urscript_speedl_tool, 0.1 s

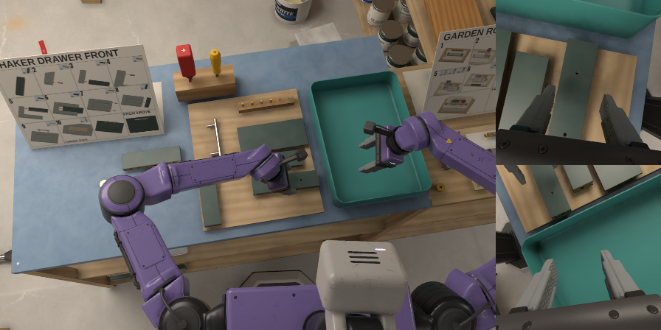R 317 1060 398, -37 93 4, 10 0 100, 60. L 112 1144 359, 42 91 7, 16 0 -99, 62. Base. Camera 2066, 0 94 34, 100 0 0

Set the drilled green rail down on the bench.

speedl(in_tool([0.000, 0.000, 0.000, 0.00, 0.00, 0.00]), a=5) # right
rq_move(92) # right
speedl(in_tool([0.002, -0.003, -0.001, 0.00, 0.00, 0.00]), a=5) # left
rq_move(87) # left
set_base([0.000, 0.000, 0.00])
